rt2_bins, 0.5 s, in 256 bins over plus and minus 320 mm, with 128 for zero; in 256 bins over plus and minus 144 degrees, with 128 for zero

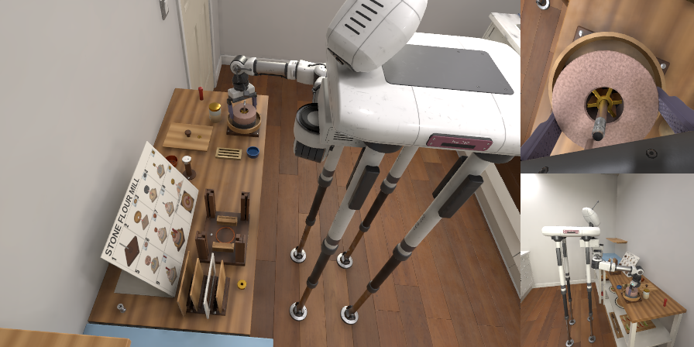R 502 -429 74, -10 15 -98, 82 57 0, 108. Base. Camera 387 745 1073, 1 -63 -77, -100 -8 5

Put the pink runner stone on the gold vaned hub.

0 128 128 130 128 128 128 28 128 128 128
